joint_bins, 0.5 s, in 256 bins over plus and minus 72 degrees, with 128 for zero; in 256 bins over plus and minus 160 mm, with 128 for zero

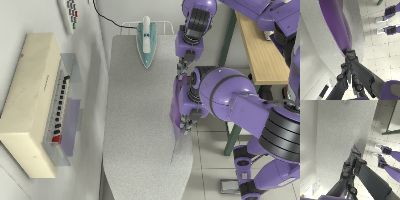R joints 88 69 -48 129 -89 100 170, 451 -134 1153, 18 -1 -98, -98 2 -18, 0. L joints 144 66 -120 128 -77 57 -12, 450 95 1132, 17 0 -99, -98 3 -17, 0. Torso joints 506. Camera 568 683 2072, 0 -59 -81, -100 1 -1

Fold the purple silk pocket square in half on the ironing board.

119 117 118 104 107 117 110 0 108 114 125 103 119 117 119 0 127
